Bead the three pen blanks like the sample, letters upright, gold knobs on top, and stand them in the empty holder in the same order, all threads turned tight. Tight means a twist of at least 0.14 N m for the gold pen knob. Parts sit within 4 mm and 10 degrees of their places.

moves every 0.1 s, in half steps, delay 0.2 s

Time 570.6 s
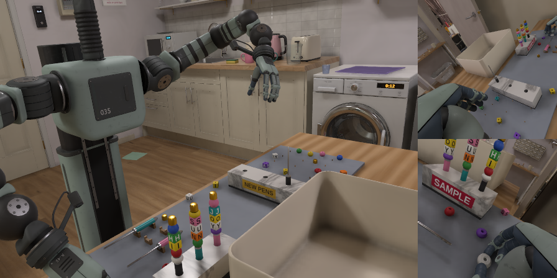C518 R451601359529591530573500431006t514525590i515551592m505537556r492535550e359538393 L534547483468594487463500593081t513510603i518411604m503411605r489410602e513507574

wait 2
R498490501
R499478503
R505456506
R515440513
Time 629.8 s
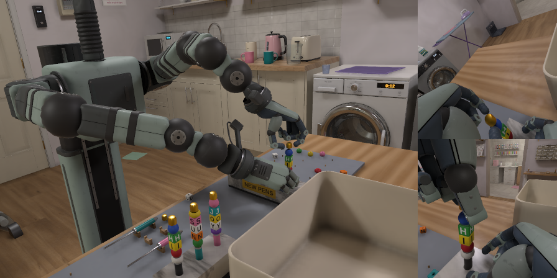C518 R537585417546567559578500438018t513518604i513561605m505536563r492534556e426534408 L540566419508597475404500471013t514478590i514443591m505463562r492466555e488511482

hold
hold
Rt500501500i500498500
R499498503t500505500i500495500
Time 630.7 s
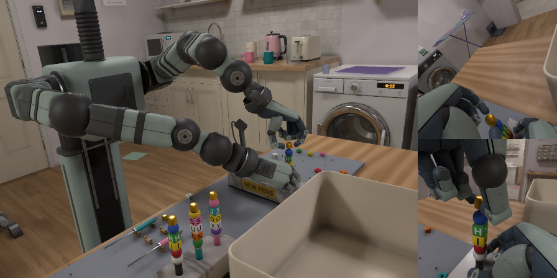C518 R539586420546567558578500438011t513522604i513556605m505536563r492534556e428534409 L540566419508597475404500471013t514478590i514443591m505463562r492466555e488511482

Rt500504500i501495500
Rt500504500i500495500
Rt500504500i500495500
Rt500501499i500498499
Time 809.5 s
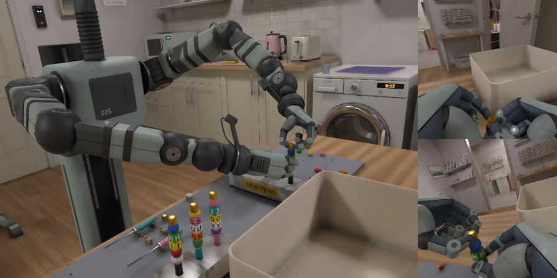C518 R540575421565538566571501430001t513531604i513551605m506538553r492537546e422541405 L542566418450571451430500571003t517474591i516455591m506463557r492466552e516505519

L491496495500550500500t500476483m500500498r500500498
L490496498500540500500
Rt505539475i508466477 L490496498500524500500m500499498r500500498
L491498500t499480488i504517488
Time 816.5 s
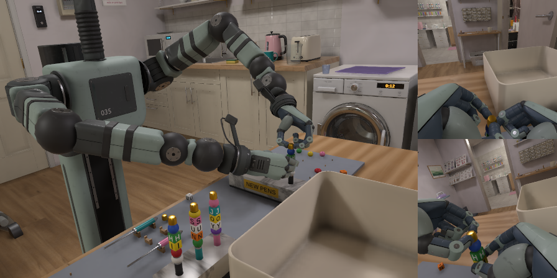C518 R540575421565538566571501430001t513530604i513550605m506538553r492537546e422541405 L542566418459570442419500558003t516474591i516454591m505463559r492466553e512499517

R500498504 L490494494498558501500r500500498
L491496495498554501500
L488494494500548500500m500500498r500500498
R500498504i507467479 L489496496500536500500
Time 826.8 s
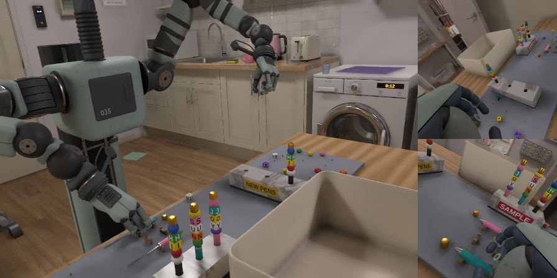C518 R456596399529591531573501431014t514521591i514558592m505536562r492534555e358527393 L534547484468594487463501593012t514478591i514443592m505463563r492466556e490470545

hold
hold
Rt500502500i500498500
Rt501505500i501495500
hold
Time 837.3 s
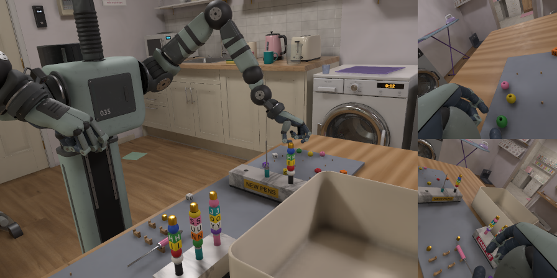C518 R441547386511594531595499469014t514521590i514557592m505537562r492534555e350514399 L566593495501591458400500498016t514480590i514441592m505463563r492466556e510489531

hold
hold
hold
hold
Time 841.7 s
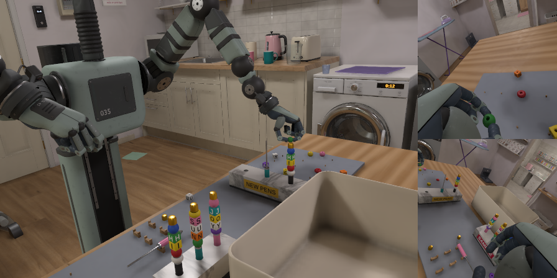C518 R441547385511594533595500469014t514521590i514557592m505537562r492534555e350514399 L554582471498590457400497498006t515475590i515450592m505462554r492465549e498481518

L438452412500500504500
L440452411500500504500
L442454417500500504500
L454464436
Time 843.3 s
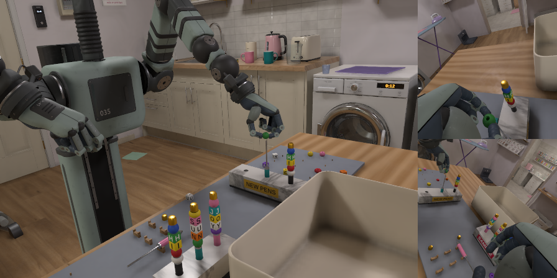C518 R441547385511594533595500469014t514521590i514557592m505537562r492534555e350514399 L530564432492590458401490497006t515475590i515450592m505462554r492465549e476478500

R500498504 L499530503
L501544502
L502552504
L502552504
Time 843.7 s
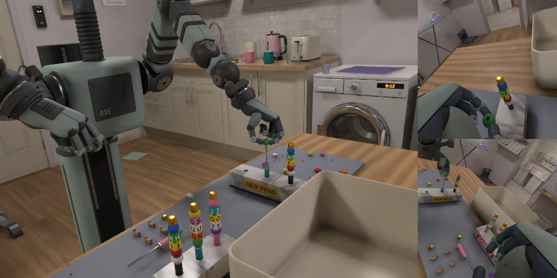C518 R441547385511594533595500469014t514521590i514557592m505537562r492534555e350514399 L529569431492590458401490497006t515475590i515450592m505462554r492465549e478480498

L500546504
L500536504t500497499i501503499
L500520504t500499500i500501500
Lt500501500i500499500
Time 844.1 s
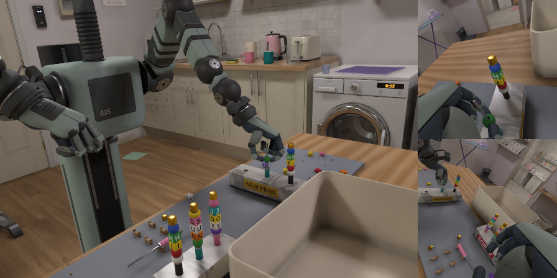C518 R441547385511594533595500469014t514521590i514557592m505537562r492534555e350514399 L530580431492590458401490497006t515475590i515450592m505462554r492465549e481486494

hold
Lt500501500
Lt500501500i500499500
Lt500504500i500497500
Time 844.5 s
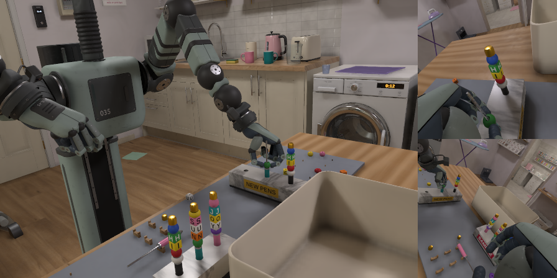C518 R441547385511594533595500469014t514521590i514557592m505537562r492534555e350514399 L530583431492590458401490497008t515476591i515449592m505462554r492465549e482487493

Lt499508500i499491499m500501502r500501502
Lt499506500i499493499m500500505r500501504
Lt499502500i499495500m500501506r500501505
Lt500498499m500500505r500500504
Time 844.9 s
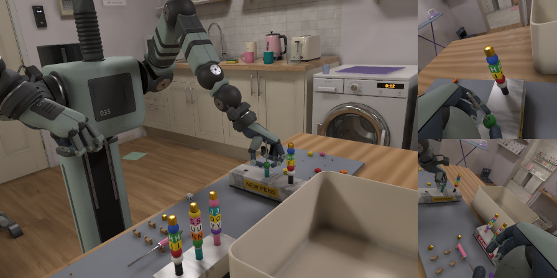C518 R441547385511594533595500469014t514521590i514557592m505537562r492534555e350514399 L530583431492590458401490497013t515480591i515446592m505463554r492465549e481487493

Lt500498500m500500504r500500503
hold
Lm500500502
hold
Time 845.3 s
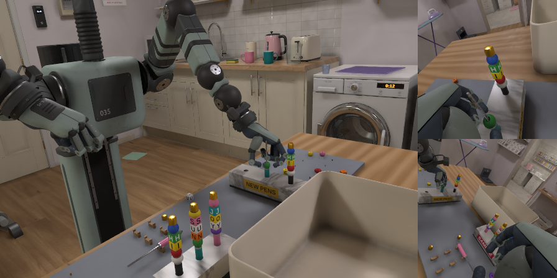C518 R441547385511594533595500469014t514521590i514557592m505537562r492534555e350514399 L530583431492590458401490497017t514481590i514441592m505463561r492466555e481487493

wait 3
L502498504
hold
hold
L499498503
hold
L500492513t500499499i500501499
L505480533t501496499i501504499m500500499r500500499
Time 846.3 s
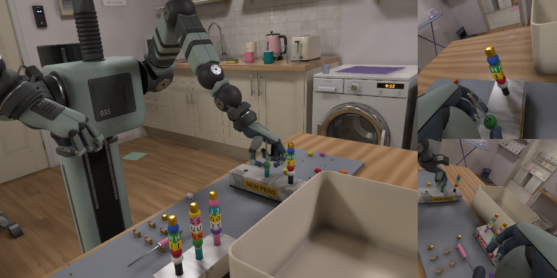C518 R441547385511594533595500469014t514521590i514557592m505537562r492534555e350514399 L530582431492590458401490497016t514481591i514441592m505463562r492466555e482487493

L530480543499498498500t500499500i500501500m500501500r500500501
L568498540500496496500t500497499i500503499m500500499r500500499e529506510
L599516535499494494500t500501500i500499500m500500501r500500501
L611524528499494494500
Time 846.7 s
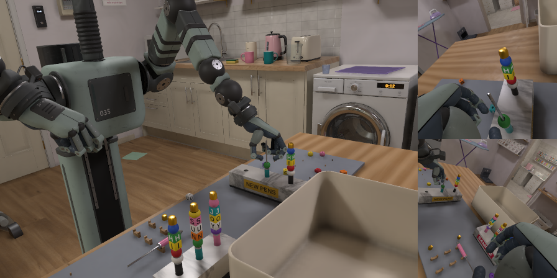C518 R441547385511594533595500469014t514521590i514557592m505537562r492534555e350514399 L532580436493590458401490497013t514478590i514443591m505463562r492466555e483484496

L616526529499492494500t500501501i500499501
L614526529499492494500
L610530529499492494500
L604534527501494493500
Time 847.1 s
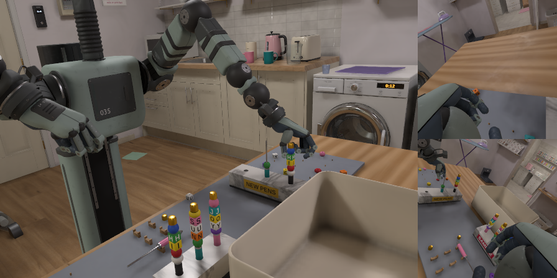C518 R441547385510594533595500469014t514521590i514557592m505537562r492534555e350513399 L555584442498591458400495492014t514479590i514442591m505463563r492466556e494491497

L587530525499496494500
L563524516498496496500
L537514511
L512504506499498498500
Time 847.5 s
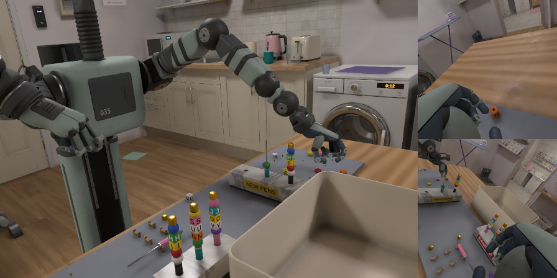C518 R441547385511594533595500469014t514521590i514557592m505537562r492534555e350514399 L577591448504591458401499488013t514479591i514442592m505463563r492466556e505504499

hold
L498498501
hold
hold
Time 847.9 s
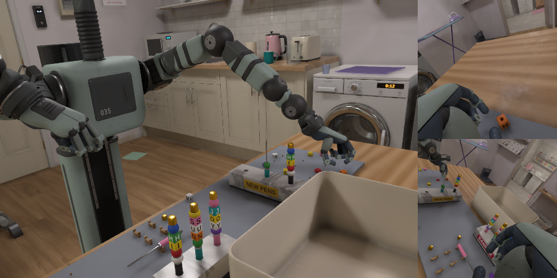C518 R441547385511594533595500469014t514521590i514557592m505537562r492534555e350514399 L582593449506590458401500486013t514479591i514442592m505463563r492466556e507508499

hold
L505512491500502500500
L508524480
L507530483500502500500
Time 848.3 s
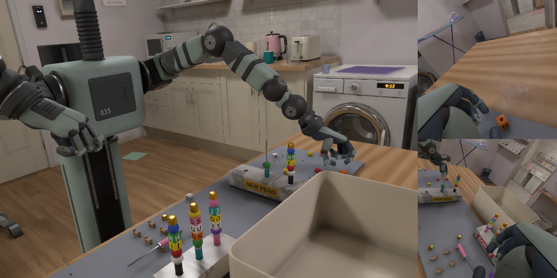C518 R441547385511594533595500469014t514521590i514557592m505537562r492534555e350514399 L582593449506590458401500486013t514479591i514442592m505463563r492466556e507508499

L504526494
L500514500
hold
hold
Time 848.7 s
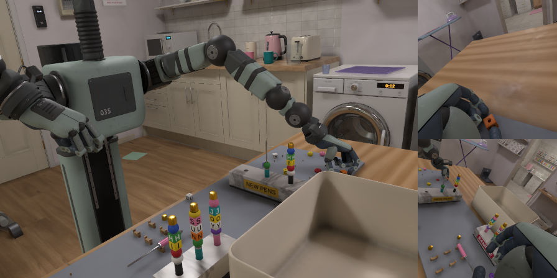C518 R441547385511594533595500469014t514521590i514557592m505537562r492534555e350514399 L584599446505591458401500487013t514479591i514442592m505463563r492466556e508516497

Lt500498500i500502500
Lt500495500i500505500
hold
Li501505500
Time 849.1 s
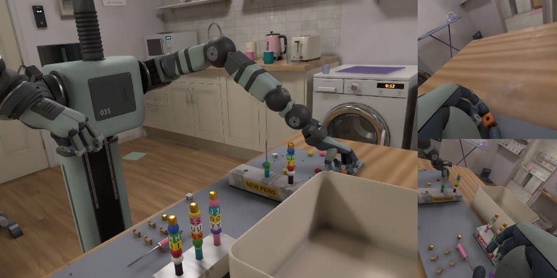C518 R441547385511594533595500469014t514521590i514557592m505537562r492534555e350514399 L584599446505591458401500487012t514478591i514443592m505463563r492466556e508516497

Li501505500
Lt501499500i501505500
Lt500498500i500505500
Lt500500499i500501499m500500499
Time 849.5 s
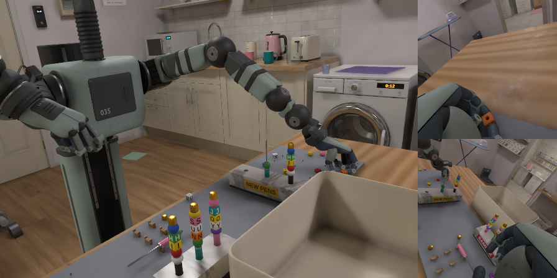C518 R441547385511594533595500469014t514521590i514557592m505537562r492534555e350514399 L584599446505591458401500487005t514474591i515449592m505463563r492466556e508516497

Lt500498498i500503498m500500498r500500498
Lt501495496i501505496m500500497
Lt501495497r500500497
Lt501493498i501506498m500500497
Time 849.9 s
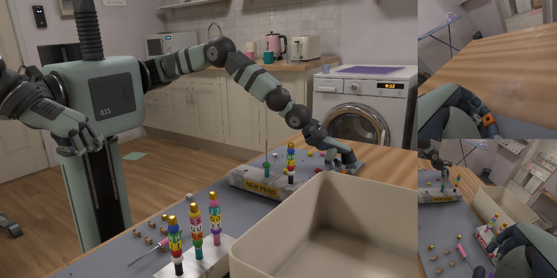C518 R441547385511594533595500469014t514521590i514557592m505537562r492534555e350514399 L584599446505591458401500487005t514474590i515451592m505463561r492466555e508516497

Li501506498r500500498
Lm500500497r500500498
Lr500500498
hold
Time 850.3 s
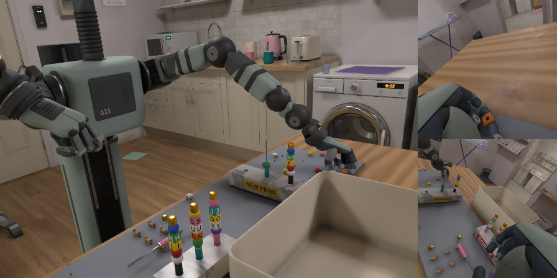C518 R441547385511594533595500469014t514521590i514557592m505537562r492534555e350514399 L584599446505591458401500487004t515473590i515451592m505463558r492466552e508516497

L500490504i501507496m500500497r500500498
L499478503
L489458501500504500500
L474446497500512500500m500499498r500499498
L444438489499528498500
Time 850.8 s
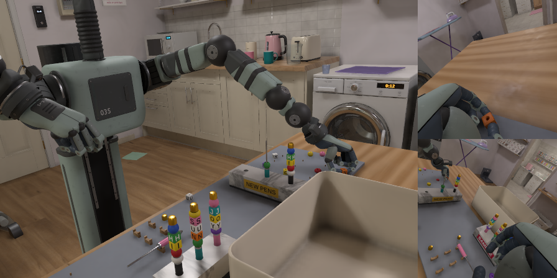C518 R441547385511594533595500469014t514521590i514557592m505537562r492534555e350514399 L584597446505590458401500487004t515473590i515451592m505463555r492466550e508514498

L415440485501542497500
L400440482501550497500
L397440481499552498500t500494497r500499499
L397440479499552498500
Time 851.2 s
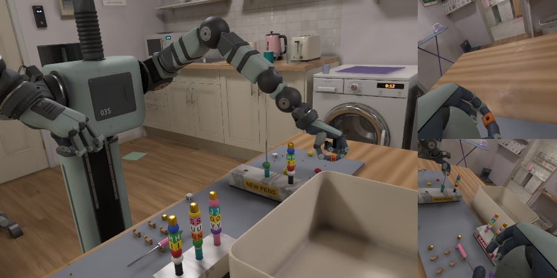C518 R441547385511594533595500469014t514521590i514557592m505537562r492534555e350514399 L573585443499591458400501506004t515473590i515451592m505462553r492465548e503500501

L397442479499552498500e462448518
L398442478499552498500
L405444482499548498500
L424456485499538498500
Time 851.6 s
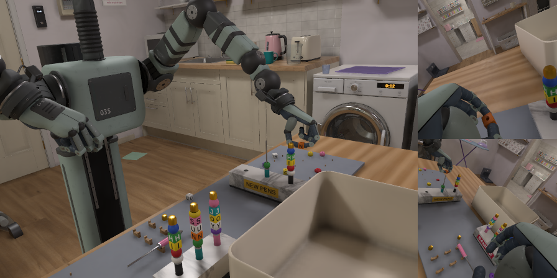C518 R441547385511594533595500469014t514521590i514557592m505537562r492534555e350514399 L550573438485591461410504542004t514473590i515451592m505462553r492464547e495486505

L448470489500526500500
L476484496501514502500
hold
hold
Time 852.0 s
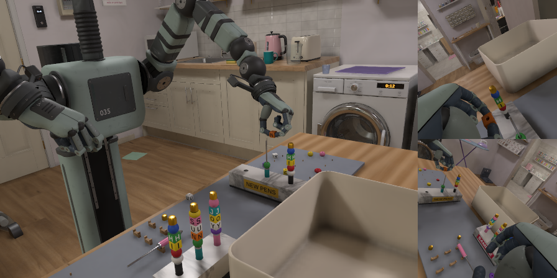C518 R441547385511594533595500469014t514521590i514557592m505537562r492534555e350514399 L534564435477591466425506566004t514473590i515451592m505462553r492464547e489479509

L499500503498500501500
hold
hold
L489502492502498499500
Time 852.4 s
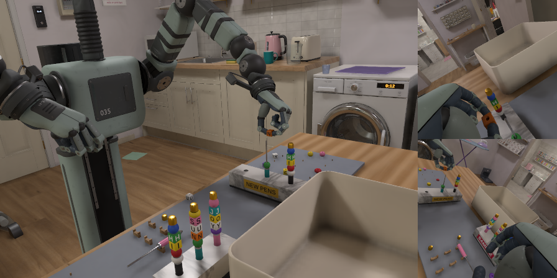C518 R441547385511594533595500469014t514521590i514557592m505537562r492534555e350514399 L533563434475591467426505568004t514473590i515451592m505462553r492464547e489479509

L482506480502496499500
L483508484502496499500
L490512494
L498520501500498500500
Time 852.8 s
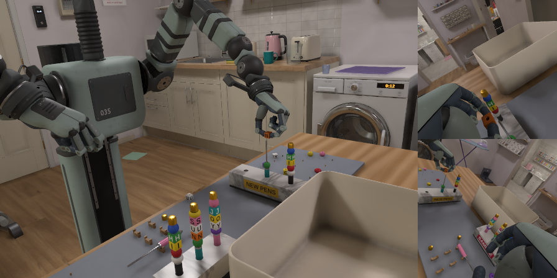C518 R441547385511594533595500469014t514521590i514557592m505537562r492534555e350514399 L531564432476591467426504567004t514473590i515451592m505462553r492464547e488479507

L501526502
L501538502
L499550503
L499550503
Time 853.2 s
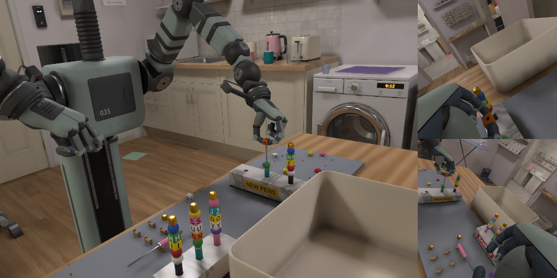C518 R441547385511594533595500469014t514521590i514557592m505537562r492534555e350514399 L530568431476591467425504566004t514473590i515451592m505462553r492464547e488481505

L500540504t500496498i501505497
L500522504t500499499i500502499
Lt500501500i500499500
hold
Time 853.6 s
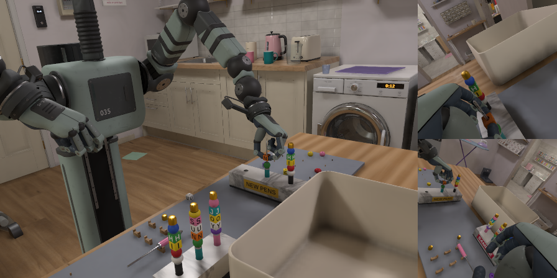C518 R441547385511594533595500469014t514521590i514557592m505537562r492534555e350514399 L530578431476591467425504566004t514474590i515451592m505462553r492464547e491486501

Lt500501500i500499500
Lt500501500i500499500
Lt500504500i500497500
Lt500507501i499492500m500501503r500501502
Lt500505500m500501506r500502505
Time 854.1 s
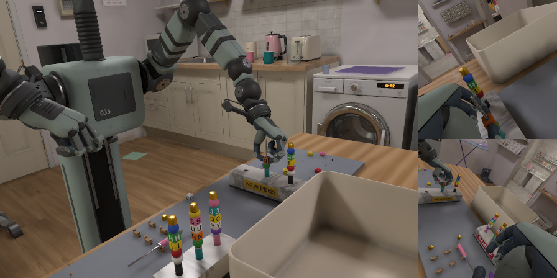C518 R441547385511594533595500469014t514521590i514557592m505537562r492534555e350514399 L530579431477591467425504566007t514475590i515449592m505462553r492464547e492486501

Lt500501500i499496500m500501506r500502505
Lm500500505r500501505
Lm500500504r500500504
hold
